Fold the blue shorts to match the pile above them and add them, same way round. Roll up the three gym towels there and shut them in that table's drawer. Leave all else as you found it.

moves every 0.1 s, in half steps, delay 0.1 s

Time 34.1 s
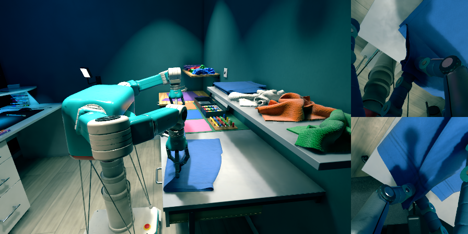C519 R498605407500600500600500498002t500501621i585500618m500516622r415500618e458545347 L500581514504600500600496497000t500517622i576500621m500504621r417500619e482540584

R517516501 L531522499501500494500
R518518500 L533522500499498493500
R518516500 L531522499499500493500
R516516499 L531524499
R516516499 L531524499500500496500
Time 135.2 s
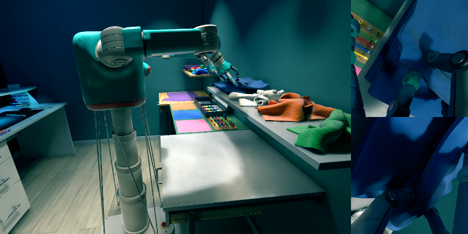C519 R578539503562579505579439489004t500505620i583500619m500522621r425500622e526489431 L573540550562578506579439489001t500529623i575500622m500514618r425500622e483496592

R478508496498500519500 L478506499499500517500
R478508496498500519500 L478504499499500517500
R479506497499500517500 L478504499499500517500
R487502499 L485502500499500511500
R494498499
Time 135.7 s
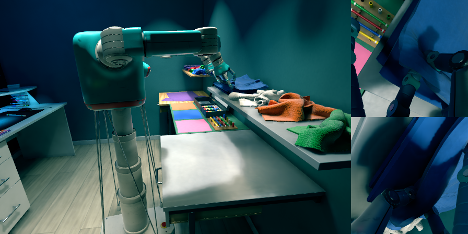C519 R572542502547588504588453490004t500505620i584500618m500522621r425500622e526491431 L567543549548588504587452490001t500529623i575500622m500514618r425500622e484495591

hold
hold
R496496498499500502500t500522480i502500499m500467478 Lm500526472
Rt500510490i504500497m500475487r495500498 L496494500t500478490i506500498m500513487r495500498
R496494498t500488500i509500493m500494498r488500494 Lt500492497i514500493m500489501r488500494
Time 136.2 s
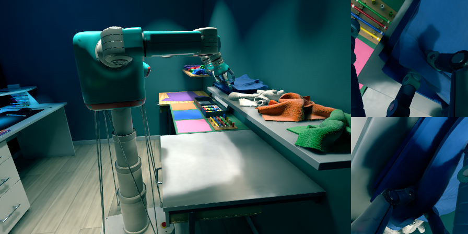C519 R572542502546589504588454490004t500505620i584500618m500522621r425500622e526491431 L567543549547588504588454490001t500529623i575500622m500514618r425500622e484495591

R495492497t500465503i507500495m500509502r484500491 L496494500t500503500i516500491m500463506r483500489
Rt500468502i508500494m500514503 L496494500t500506501i512500492m500455504r486500490
R496494500t500470499i506500495m500515503r491500493 L496494500t500508502m500458500r490500492
R496494500t500489499m500507501r494500495 L496494500t500504501m500477500r494500495
Rt500498500m500502500 L496494500t500501500i504500496m500491500
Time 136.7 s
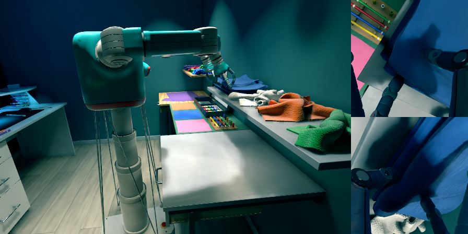C519 R571542502546589504589455490049t500469623i594500611m500531623r408500613e526490431 L566542549547588505588454490045t500533623i592500612m500475622r407500611e484495592

R496494498 L496494500m500500501
Rr499500499 L496494500t500499500
R496494498 L496494500
R495494497 L496494500
Re500490500 L496494500
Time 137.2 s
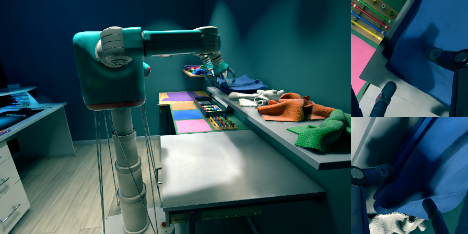C519 R571541502546589504589455490054t500467623i596500609m500534623r404500609e526490430 L565542550547588505588454490053t500533623i596500608m500467623r404500609e483495592

R496494500 L496494500e499492502
hold
hold
R498498499
hold
R496494498 L496494498t500504500m500496501
